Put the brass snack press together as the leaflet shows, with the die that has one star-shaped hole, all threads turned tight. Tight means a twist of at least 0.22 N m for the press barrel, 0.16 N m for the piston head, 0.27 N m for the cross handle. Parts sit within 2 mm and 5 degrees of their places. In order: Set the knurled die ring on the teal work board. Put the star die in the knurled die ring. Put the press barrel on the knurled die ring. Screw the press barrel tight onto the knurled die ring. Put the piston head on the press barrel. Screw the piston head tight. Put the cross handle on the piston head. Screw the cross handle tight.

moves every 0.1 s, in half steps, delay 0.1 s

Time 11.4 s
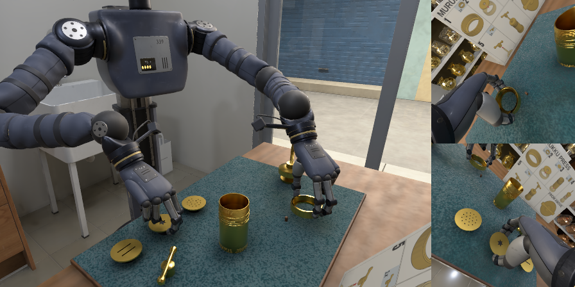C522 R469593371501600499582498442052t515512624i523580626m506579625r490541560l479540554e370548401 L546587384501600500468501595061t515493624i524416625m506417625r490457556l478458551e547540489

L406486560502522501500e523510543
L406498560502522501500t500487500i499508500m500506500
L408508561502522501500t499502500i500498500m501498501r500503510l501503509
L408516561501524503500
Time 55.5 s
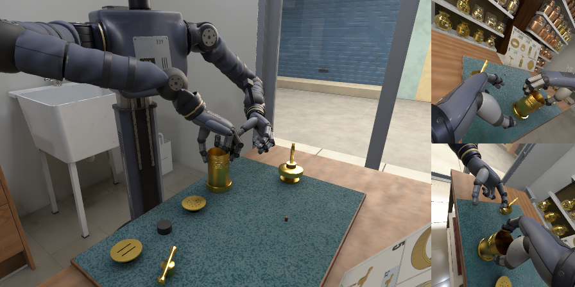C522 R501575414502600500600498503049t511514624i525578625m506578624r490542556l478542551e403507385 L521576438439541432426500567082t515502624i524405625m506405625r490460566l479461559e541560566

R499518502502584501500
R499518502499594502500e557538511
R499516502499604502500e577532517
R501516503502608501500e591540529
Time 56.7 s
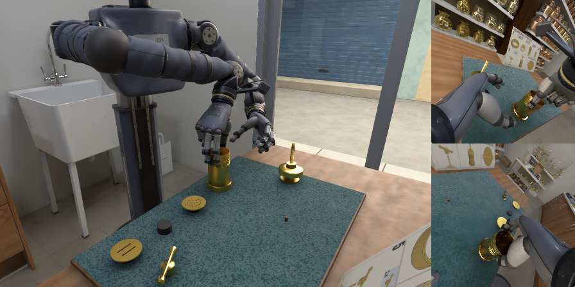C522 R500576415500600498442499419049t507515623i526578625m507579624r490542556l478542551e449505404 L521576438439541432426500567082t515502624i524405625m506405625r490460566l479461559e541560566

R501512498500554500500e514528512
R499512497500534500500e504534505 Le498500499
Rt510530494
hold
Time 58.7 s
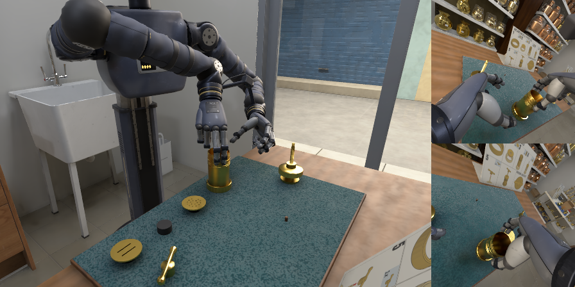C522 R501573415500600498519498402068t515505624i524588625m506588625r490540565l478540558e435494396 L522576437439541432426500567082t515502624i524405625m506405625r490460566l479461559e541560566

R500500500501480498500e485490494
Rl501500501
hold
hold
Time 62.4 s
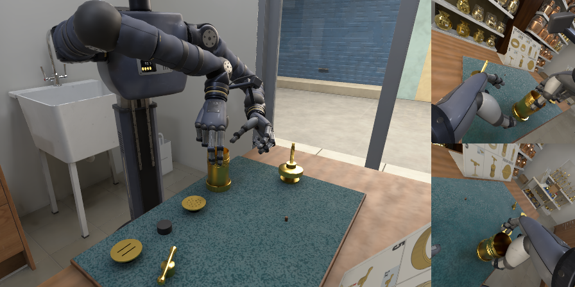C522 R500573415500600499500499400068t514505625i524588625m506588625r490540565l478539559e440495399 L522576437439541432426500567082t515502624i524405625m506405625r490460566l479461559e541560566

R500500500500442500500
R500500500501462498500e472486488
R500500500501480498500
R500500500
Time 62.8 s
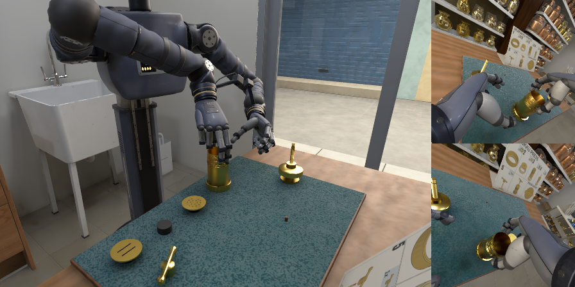C522 R500573415500600499532499405068t514505624i524588625m506588625r490540566l479539559e433492395 L522576437439541432426500567082t515502624i524405625m506405625r490460566l479461559e541561566

hold
hold
R499500502t501508500i500492500m500492500
R498500504t501511500i500488500m500488500
Rt500511500i500488500m500488500
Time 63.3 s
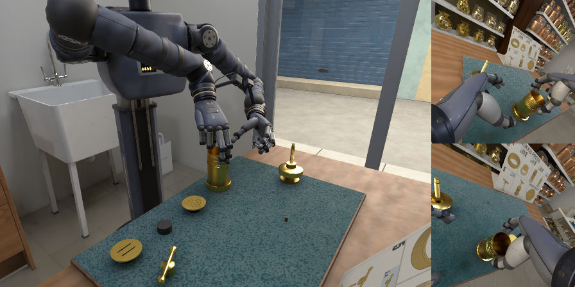C522 R500573415501600499532499405060t515509625i524584626m506584625r490540566l479539559e433492395 L522576437439541432426500567082t515502624i524405625m506405625r490460566l479461559e541561566

R497500501t500501500
Rt500510499i499496499m500497499r500500499
R499502502500502500500t501523497i498492499m500492498r500500497l500500497
R499516502500516500500t502532493i498488497m500488496l501500497
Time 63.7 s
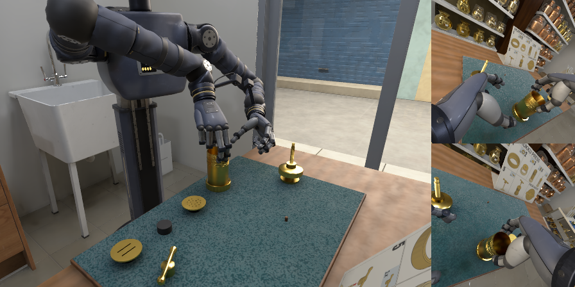C522 R500573416501600499531499405051t515513624i524579625m506579625r490540564l478539558e433493395 L522576437439541432426500567082t515502624i524405625m506405625r490460566l479461559e541561566

R500528500500532500500t502530494i499486498r500500497
R498528499499554502500t504531493i499484497m499484496r500500497l501501498
R496526498501576503500t506530493m499483496l500500498e550536526
R496520498502594501500t506530494m499483497r500500497l500500498e553538532
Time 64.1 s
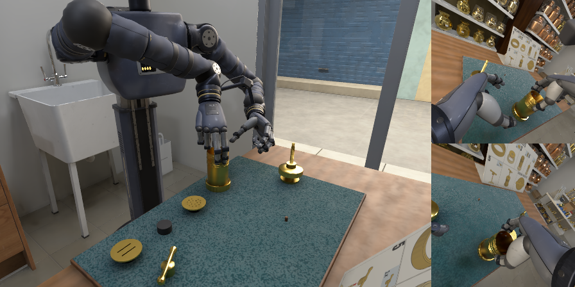C522 R500575416501600498494498400049t510514624i525577625m507580624r490540561l479540555e441498399 L522576438439541432425500567082t515502624i524405625m506405625r490460566l479461559e541561566

R498518499502602501500l500500498
R497514501502598501500t510530494r500501497l500501498e540542527
R498514499502588501500e533530524
R500514500502568501500 Le498500499
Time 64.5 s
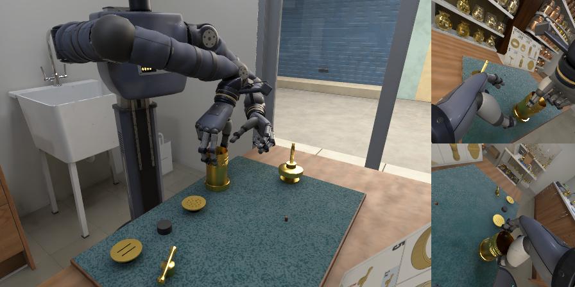C522 R500575416500600499431499427048t507515624i526577625m506580625r490541558l479541553e449504405 L522576437439541432426500567082t515502624i524405625m506405625r490460566l479461559e541560566

R500514500502546501500t510530494r499501499l500501499
R500514500502524501500
R500512500500510500500
R500512500500504500500t510530494i496486498r500501499l500500499
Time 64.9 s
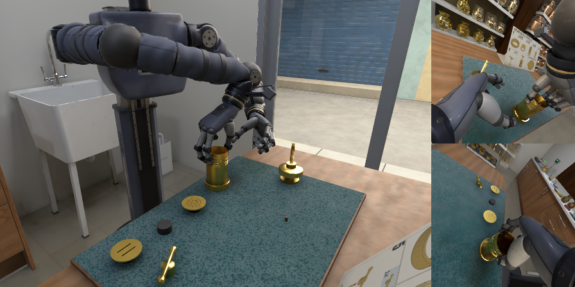C522 R500576416499600499418498443048t506515623i526577625m506580625r490541557l478542552e451507406 L522576437439541432426500567082t515502624i524405625m506405625r490460566l479461559e541561566

hold
hold
R500504500500494500500t505517498i498492499m500491498
R500494500500488500500t501502500i500499500m500499500e498484499
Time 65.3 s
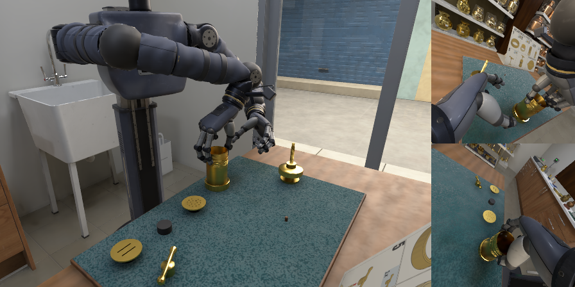C522 R500575416499600499419498442049t507514624i526577625m506580625r490542556l478542551e451507406 L522576437439541432426500567082t515502624i524405625m506405625r490460566l479461559e541561566

R500488500500488500500t499499500i500501500m500501500e497470501
R500484500500488500500t499498500i500502500m500502500l500500501e499470502 Le500500500
R500486500500480500500t499497500i500503500m500503500
R500494500500468500500t502493500i500507500m500507500r500499502l500500501e488494489
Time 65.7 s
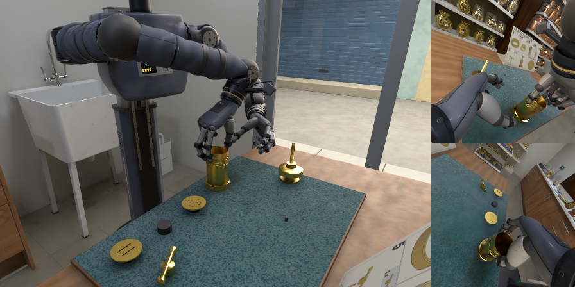C522 R500573416499600499426498433055t507511624i526580625m506583625r490542556l478542551e450501406 L522576437439541432426500567082t515502624i524405625m506405625r490460566l479461559e541561566

R498502499500450500500t505493500i499509500m500509500r500499504l501499504
R499502497500432500500t506495500i498506500m500504500
R500500500500416500500t505499500r500499506l501498505
R499498502500408500500m500498500l500500503e456466473
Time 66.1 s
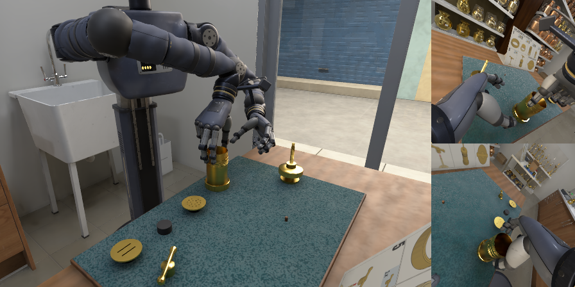C522 R500573416499600499467498406069t513505624i524588625m506589625r490541561l478540556e445499402 L522576437439541432426500567082t515502624i524405625m506405625r490460566l479461559e541560566

R499498502500412500500r500499505l500500502
R498500499500424500500t501500500r500500502l500500502e454470476
R498500499500442500500r500500502
R500500500501462498500
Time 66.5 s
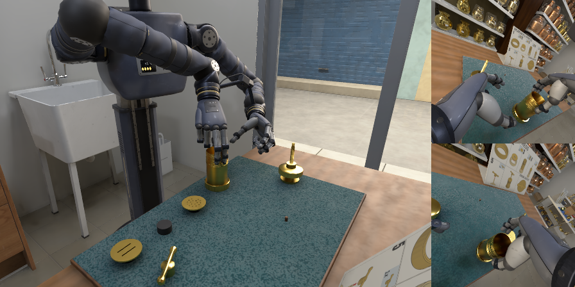C522 R500573416500600498524498403068t514505624i524588625m506588625r490540566l478540559e435492397 L522576437439541432426500567082t515502624i524405625m506405625r490460566l479461559e541561566

R500500500501480498500
R500500500
hold
hold
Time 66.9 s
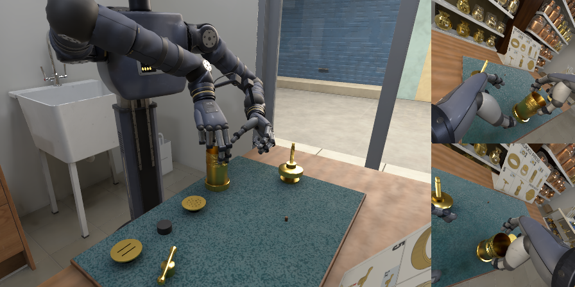C522 R500573416501600499532498405068t514505624i524588625m506588625r490540566l478540559e433492396 L522576437439541432426500567082t515502624i524405625m506405625r490460566l479461559e541561566

R496500503t501510501i500490501m500492500
R495500506t501514501i500487501m500488500
R495500504i500488500m500488500
Rt500502499i499499499m500499499
R499500502t501514498i498493498m500495498r500500498l501500499
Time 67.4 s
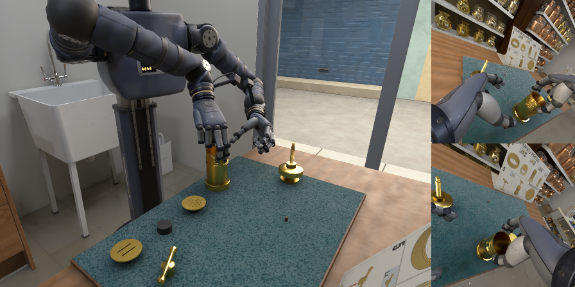C522 R499573416501600498532498405052t515512625i525579626m506579626r490540566l478540559e433492395 L522576437439541432426500567082t515502624i524405625m506405625r490460566l479461559e541561566

R499502502500502500500t501526495i498488498m500490497r500500497l501500497
R499514502500516500500t502529494i499485498m500488497r500500497
R500528500500532500500t502530493i499482497m500485496r500500497l501500498
R498528499501554503500t504530493r500500497l501500498e542530519
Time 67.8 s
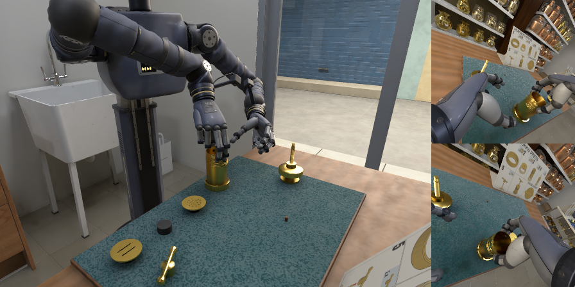C522 R500574417501600498524498403050t513515624i524579625m506580625r490540563l479540556e436494397 L521576438439541432426500567082t515502624i524405625m506405625r490460566l479461559e541561566

R498524499501576503500r500500497l500500498e550536526
R498520499502594501500i497484498m499484497r500500497l500500498e551544528
R497518501502604501500e548550529
R497518501501598503500t510530494r500501497l500501498e544536532
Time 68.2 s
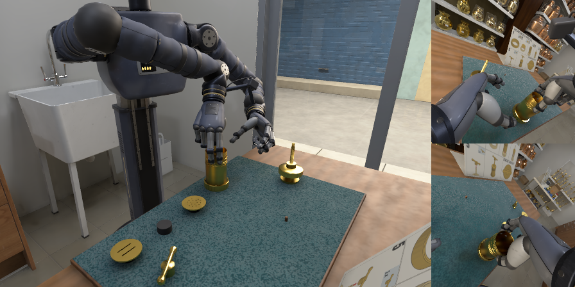C522 R499575417501600498467499406049t507515623i526578625m507580624r490540560l479540554e446501402 L521576438439541432426500567082t515502624i524405625m506405625r490460566l479461559e541560566

R500518500501586503500e534530526
R500516500502568501500e518530514
R500516500500546500500r500501499l500501499e507534504
R500516500500524500500
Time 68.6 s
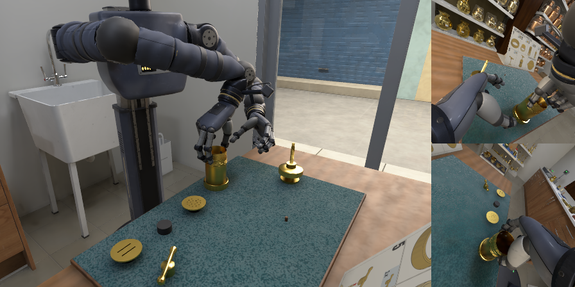C522 R499575417499600499422498438048t504515623i525577625m507580625r490541557l478541552e450506405 L522576438439541432426500567082t515502624i524405625m506405625r490460566l479461559e541560566

hold
Rr499501499l500500499
hold
hold
hold
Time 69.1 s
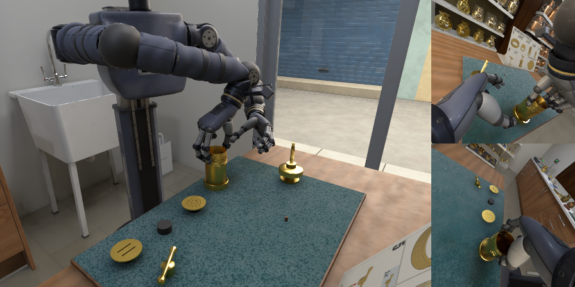C522 R499575417499600499418498443048t504515623i526577625m507580625r490542556l478542551e451507406 L521576438439541432426500567082t515502624i524405625m506405625r490460566l479461559e541561566

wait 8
R500508500501494498500
R500502500501484498500e498482499 L500502496
R501498498500478500500 L494504490e496510491
R502492496500470500500 L484506483
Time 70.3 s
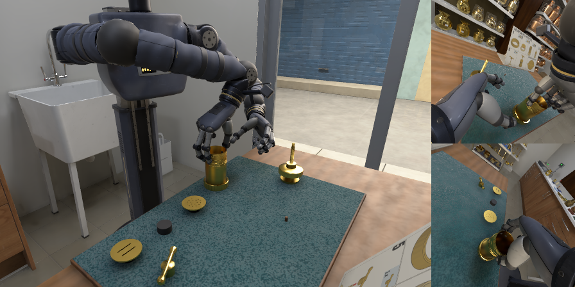C522 R499575417499600499425498434049t509515624i525578626m506579625r490542556l478542551e450504405 L521576437439541432426500567082t515502624i524405625m506405625r490460566l479461559e541562565

R503484495500456500500t506530494m500485497r500501500 L474510471
R501476494500442500500t502531493m500486497 L465516464
R501470494500436500500 L461516462
R502472496500436500500t501531493m500486496 L461516462
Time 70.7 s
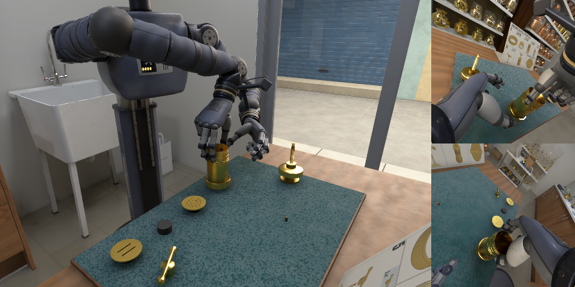C522 R500571416499600499457499410049t509514624i525578626m506579626r490543556l478542551e446498402 L514579429439541432426500567082t515502624i524405625m506405625r490460566l479461559e535570558

R501470498500436500500 L462516460
R502470496500436500500e459464479 L464516461
R502474496500446500500t503530493e462466483 L469514468
R499480497500458500500e467478485 L474512476
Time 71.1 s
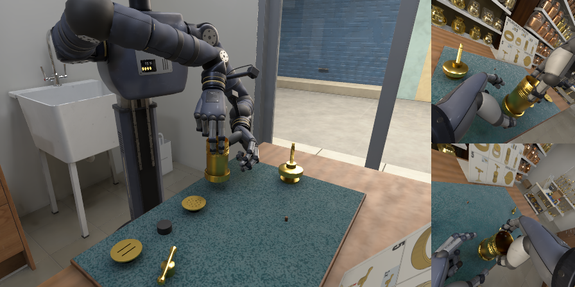C522 R500566415500600499501499400049t507515623i525578626m506580626r490543556l478542551e438490398 L506583421439541432426500567082t515502624i524405625m506405625r490460566l479461559e528578549

R500486500500470500500e474486489 L483508485
R500490500499482497500e483490494 L491504491
R500494500501492498500e494494499 L496502495
R500496500500498500500t504529494i498485497
